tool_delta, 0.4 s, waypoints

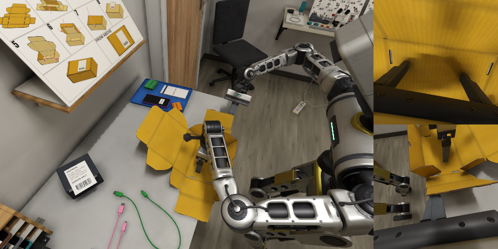R 234 679 643, -29 74 -61, -94 -11 31, 0. L 106 755 462, -4 100 2, 40 0 92, 110. Base. Camera 770, 3 75 66, 100 -5 0

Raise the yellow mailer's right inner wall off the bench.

R572516521508494507500 L497501513500499500501 B500500500
